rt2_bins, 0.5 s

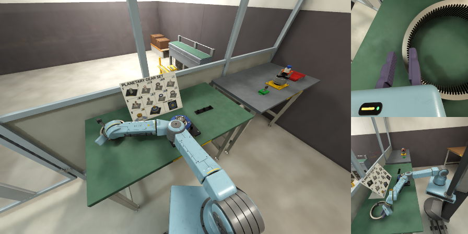R 452 658 45, 27 70 -67, 94 -35 1, 25. Base. Head 2 46. Camera 21 187 673, 70 2 -72, 3 -100 0

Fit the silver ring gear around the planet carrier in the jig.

0 126 130 115 128 128 128 193 128 128 128 128 128
